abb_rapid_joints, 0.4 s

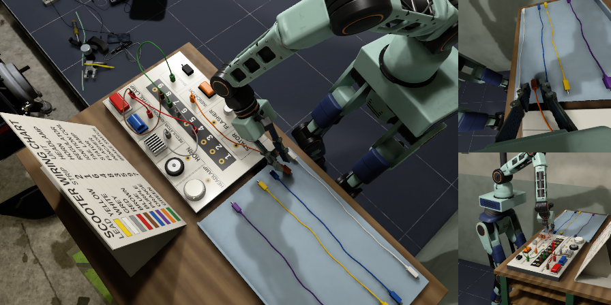R joints 0 53 -25 105 53 72 9, 413 19 54, -24 63 -74, 93 36 1, 24. Torso joints 401. Base. Camera 729 269 945, -21 -35 -91, -87 50 1
MoveAbsJ [-0.2,53.0,-24.8,105.2,53.1,72.3,9.1], vmax, fine, tool0;
g_MoveTo 24.3;
Set_torso [401.5];
Set_base [0.0,0.0,0.0];

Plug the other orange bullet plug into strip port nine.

MoveAbsJ [-3.3,51.8,-24.6,109.2,54.5,65.9,8.4], vmax, fine, tool0;
Set_base [0.0,-0.1,0.0];
